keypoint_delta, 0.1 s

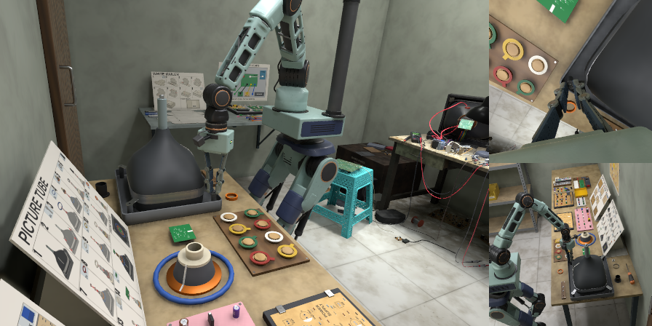R -69 408 895, 0 100 0, -96 0 28, 15. Base. Camera 480, 2 34 94, 100 -6 0

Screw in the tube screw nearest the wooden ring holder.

R499500499503500518501500486 B500500500
